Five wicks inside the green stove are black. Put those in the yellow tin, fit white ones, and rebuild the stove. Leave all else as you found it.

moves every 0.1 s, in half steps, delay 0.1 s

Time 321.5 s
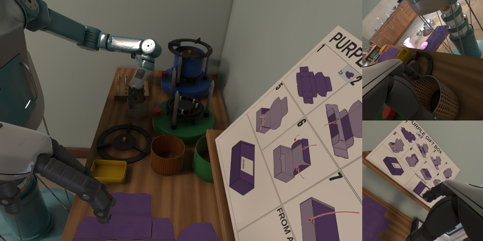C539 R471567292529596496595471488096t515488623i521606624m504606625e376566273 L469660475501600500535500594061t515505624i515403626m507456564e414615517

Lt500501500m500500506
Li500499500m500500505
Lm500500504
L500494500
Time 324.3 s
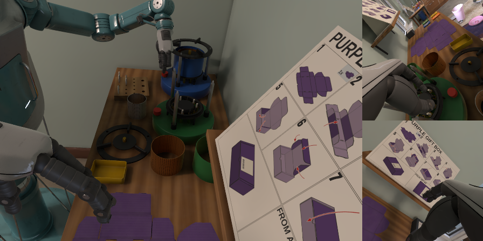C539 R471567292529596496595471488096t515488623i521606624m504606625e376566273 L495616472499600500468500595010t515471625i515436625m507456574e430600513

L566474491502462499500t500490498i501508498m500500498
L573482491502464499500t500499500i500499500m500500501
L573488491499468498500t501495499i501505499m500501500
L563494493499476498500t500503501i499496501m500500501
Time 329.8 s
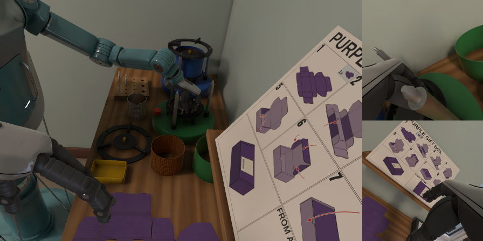C539 R471567292529596496595471488096t515488623i521606624m504606625e376566273 L522649449504599486403500475000t515461625i516441626m507456574e435615488

Lt500494498i501508498m500500498
Lm500500497
L502496499m500500497
L500482500t500496499i501505499m500500497
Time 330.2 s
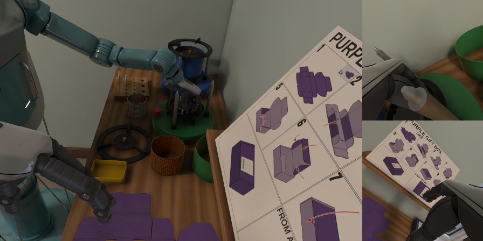C539 R471567292529596496595471488096t515488623i521606624m504606625e376566273 L523649449504599486403500475000t515460625i516442626m507456572e435615488

L500462500m500500497
L500434500m500500497
L500412500
L499396498501508502500
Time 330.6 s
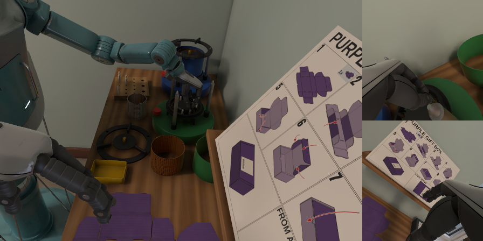C539 R471567292529596496595471488096t515488623i521606624m504606625e376566273 L523641449504599486403500475000t515461625i516443626m507456569e437613488

L496390495503516501500e528446507
L488386488502524499500
L478392481502530499500
L474404477504532500500
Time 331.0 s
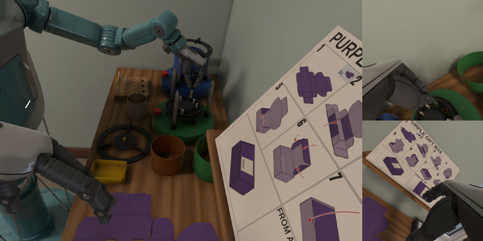C539 R471567292529596496595471488096t515488623i521606624m504606625e376566273 L521615447503599486401501488000t515461625i516443626m507456568e442603489

L472420473504530500500
L471450470502524499500
L464476466502522499500
L450494453502528499500
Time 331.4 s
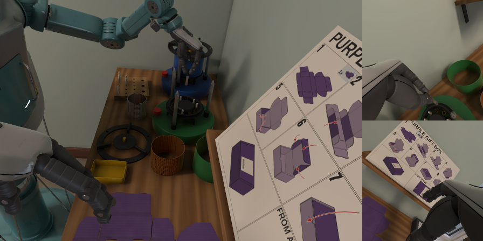C539 R471567292529596496595471488096t515488623i521606624m504606625e376566273 L515601442501599488400502506000t515461625i516443626m507456568e445596489

L438500443502532499500
L442508445502530499500
L452516454503528501500
L452532454503532501500
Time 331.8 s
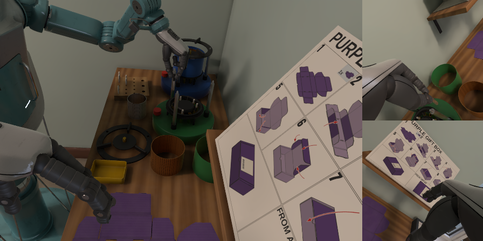C539 R471567292529596496595471488096t515488623i521606624m504606625e376566273 L503602430500600490404503529000t515461625i516443626m507456568e445599488

L448546449502536499500
L443556447501538497500
L443556447503538497500
L442558445503538497500
